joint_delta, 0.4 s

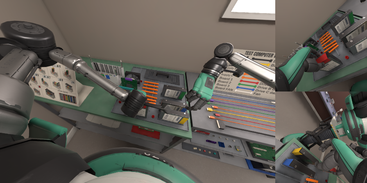R joints 75 44 -74 93 118 -107 -134, 380 -137 202, -2 33 -94, -100 -3 1, 44, tips 15 17 124, 23 76 126, 7 77 126, -10 40 66, -21 39 60. L joints 98 39 -116 141 41 -91 112, 327 86 147, 1 9 -100, -100 -10 -2, 2, tips 16 -46 124, 14 -82 125, 7 -44 63, -11 -43 56, -22 -42 51. Torso joints 360. Base. Head 17 49. Camera 87 22 563, 61 19 -77, 28 -96 -1

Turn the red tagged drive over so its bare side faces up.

R500500500499500500500501t500499500r500500500l500500500 L499499500495501503497498t499490496i502510499m500500500r500500500l501501501 B500500500 E500499
